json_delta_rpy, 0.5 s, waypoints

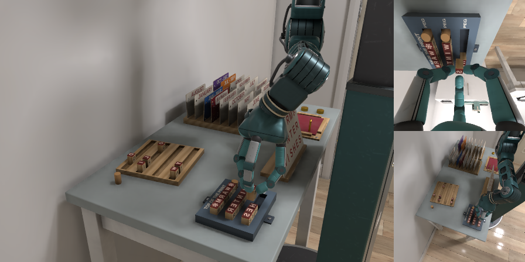R 29 326 77, -5 43 -90, -93 31 20, 16, tips 0 -18 151, 15 9 151, -13 7 150. Base. Camera -238 854 472, 55 -72 -43, -80 -60 -1

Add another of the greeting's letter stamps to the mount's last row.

{"arm": {"position": {"x": -6.2, "y": -5.0, "z": -5.4}, "rotation": {"roll": -0.3, "pitch": 0.7, "yaw": -0.1}, "grip": 0.09, "thumb": {"thumb_x": 0.0, "thumb_y": 1.8, "thumb_z": -0.7}, "index": {"index_x": -2.0, "index_y": -1.4, "index_z": -0.8}, "middle": {"middle_x": 0.2, "middle_y": -0.4, "middle_z": -0.1}}, "base": {"forward": 0.1, "left": 0.0, "turn_left": 0.0}}
